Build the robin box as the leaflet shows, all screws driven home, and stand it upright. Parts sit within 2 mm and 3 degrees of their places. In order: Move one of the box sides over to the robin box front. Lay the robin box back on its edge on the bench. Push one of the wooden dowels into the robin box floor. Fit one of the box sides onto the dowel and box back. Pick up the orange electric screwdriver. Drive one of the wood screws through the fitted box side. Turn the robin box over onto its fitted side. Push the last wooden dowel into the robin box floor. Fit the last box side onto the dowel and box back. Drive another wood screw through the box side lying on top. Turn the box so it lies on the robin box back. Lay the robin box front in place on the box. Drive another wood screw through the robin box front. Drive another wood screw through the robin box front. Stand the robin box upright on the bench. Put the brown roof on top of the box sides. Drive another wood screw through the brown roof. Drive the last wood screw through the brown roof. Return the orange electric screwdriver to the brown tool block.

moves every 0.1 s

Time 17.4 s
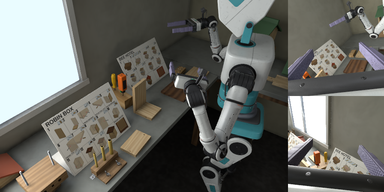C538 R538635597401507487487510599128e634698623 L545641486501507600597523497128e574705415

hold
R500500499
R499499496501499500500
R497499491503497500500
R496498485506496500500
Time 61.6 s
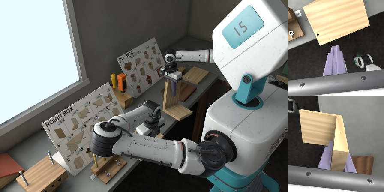C538 R539714527509600497437508577018e605643510 L502720436500599516578490562000e466628364

R508480465480507505500
R508480465479508503500
R507480466479508502500
R507480466479507501500
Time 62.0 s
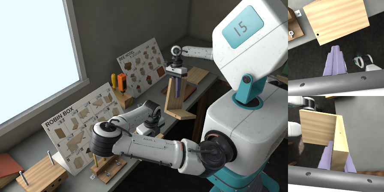C538 R542705512501594466446529579018e613644513 L502720436500599516578490562000e466628364

R507481466478507499500
R507481467478507498500
R507482469479507497500
R507482470479506496500
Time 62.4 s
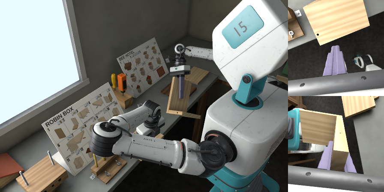C538 R545697497498578437455555570018e617648514 L502720436500599516578490562000e466628364

R507482471478505495500
R506483472479505494500
R505484474479504493500
R505484475479503492500
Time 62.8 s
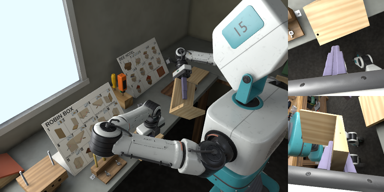C538 R548690485499554416466579551018e618654514 L502720436500599516578490562000e466628364

R505484476479503492500
R505485476479503491500e502512499
R505486478480502490500
R504486480481501489500
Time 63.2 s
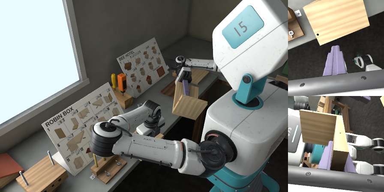C538 R550684475501525403480595524018e619660513 L502720436500599516578490562000e466628364

R504486481480500489500
R503488482480499489500
R503489483481498489500
R502489484481498488500
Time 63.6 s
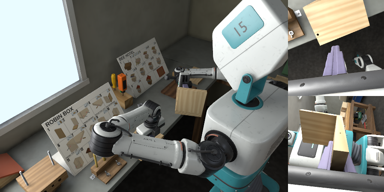C538 R551679467504495400497600495018e618668511 L502720436500599516578490562000e466628364

R502490486481497488500
R502491487482496488500
R502491488482496488500
R501492489482496488500
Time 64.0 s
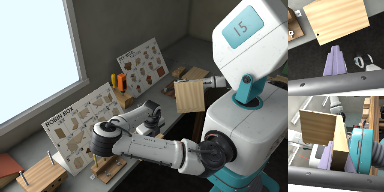C538 R551675462506466406516593467018e618676508 L502720436500599516578490562000e466628364

R500493491482495487500
R500494491483494487500e499514493
R500495493483494488500
R499496495483493489500
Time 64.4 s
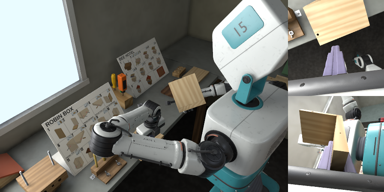C538 R551673458504440420537576446018e617683504 L502720436500599516578490562000e466629364

R499496495483492489500
R498497495483492488500
R498498497483492488500
R497498498483492489500
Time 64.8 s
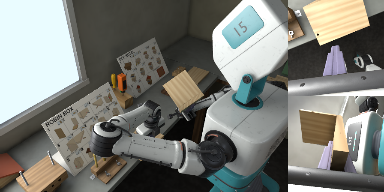C538 R550672457501421439556551434018e617691499 L502720436500599516578490562000e466628364

R497499500483491490500
R496501501483490490500
R496502501483490490500e499511489
R496502502483491491500e500510490
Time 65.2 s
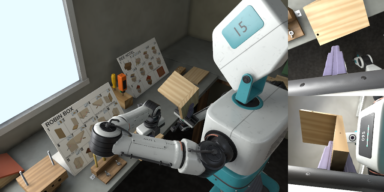C538 R548672458494407463572522434018e617698494 L502720436500599516578490562000e466628364

R496502503483490491500
R495504505483490491500
R494505506483490492500e506516484
R494506507483490493500e507517482
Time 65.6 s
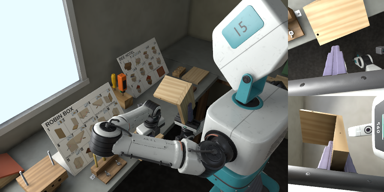C538 R546675460485402488583495444018e619704488 L502720436500599516578490562000e466628364

R494507509482490493500e507515484
R493507509482490493500e510515483
R493508510482490494500
R493509512481490495500
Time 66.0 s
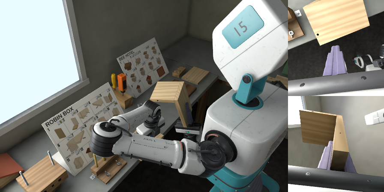C538 R543679465475404513588472462018e622710481 L502720436500599516578490562000e466628364

R492510513481490495500
R492511514481490495500
R492512515481491496500
R491512517481491497500
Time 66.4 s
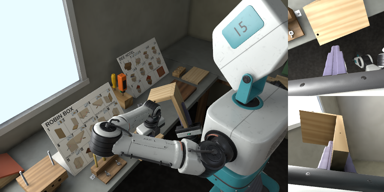C538 R539685471465414537590458487018e625713477 L502720436500599516578490562000e466628364

R491513518481491497500
R491515520481492497500
R491516521480492497500e505501500
R490515521480493498500e505500502
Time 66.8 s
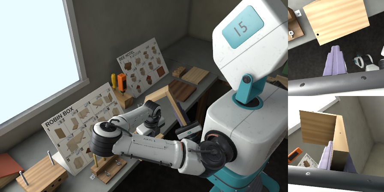C538 R535692481455431557587453512018e628714475 L502720436500599516578490562000e466628364

R490516523480494499500e505500501
R490517525479494499500e506499501
R490518526479494499500e507498503
R490519528479495499500e506498504
